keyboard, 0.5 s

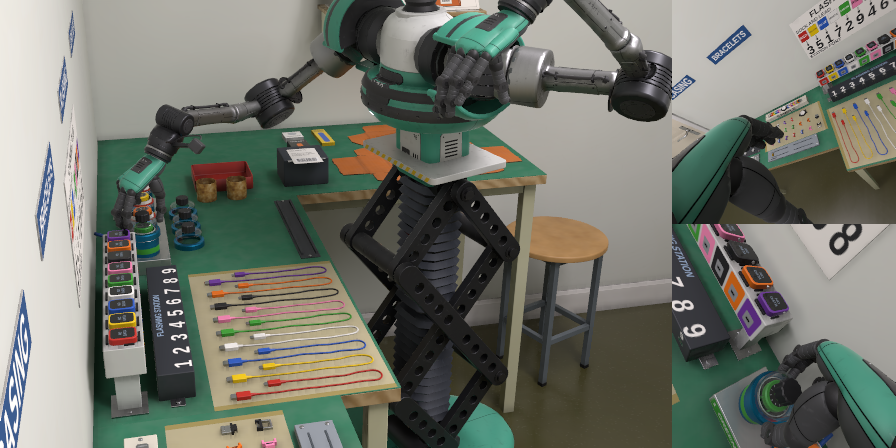R -398 731 1709, 0 100 2, -72 1 -70, 60, tips 15 9 124, 24 84 125, 6 84 126, -10 41 62, -22 39 58. L 206 355 1293, 0 100 0, 88 0 48, 96, tips 15 12 123, 21 -106 124, 4 -106 125, -13 -107 122, -28 -104 102. Base. Camera 1634, 0 39 92, 100 0 0

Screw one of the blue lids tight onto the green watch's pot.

R> a1 k1 q47 x1 ring 0 -1 1
